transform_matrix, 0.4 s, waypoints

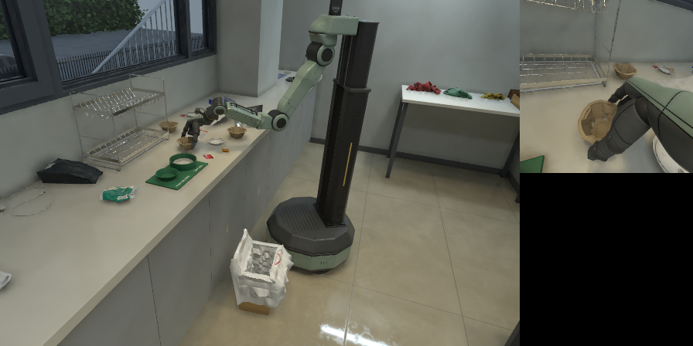R 772 87 858, 39 19 -90, 44 -90 0, 71, tips 19 -4 149, 20 120 150, 8 52 84, -14 49 75. Base. Camera 712 1739 1534, -17 -87 -47, -98 17 4
matrix: 0.810 0.438 0.390 0.772 0.394 -0.899 0.193 0.087 0.435 -0.003 -0.900 0.858; gripper: 0.071; thumb: 0.019 -0.004 0.149; index: 0.020 0.120 0.150; middle: 0.008 0.052 0.084; ring: -0.014 0.049 0.075
base: 0.000 0.000 0.000

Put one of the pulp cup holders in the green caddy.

matrix: 0.806 0.446 0.388 0.771 0.401 -0.895 0.196 0.091 0.435 -0.003 -0.900 0.889; gripper: 0.055; thumb: 0.019 0.001 0.149; index: 0.020 0.115 0.151; ring: -0.014 0.049 0.074
